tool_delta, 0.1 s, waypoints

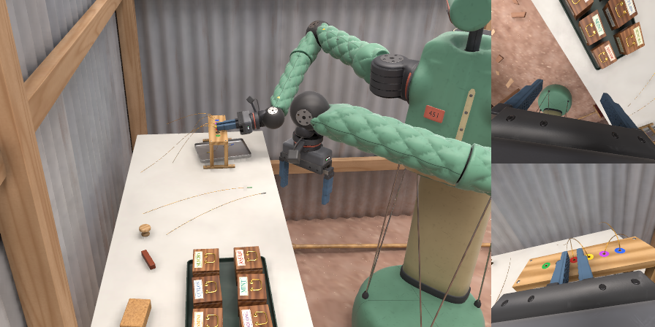R -96 813 1754, -99 14 -8, -8 0 100, 15. L 145 648 1033, 0 100 0, -76 0 65, 110. Camera 1740, 0 49 87, 100 0 0

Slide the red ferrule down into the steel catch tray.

R487501449500499500501 L499498499500500500500
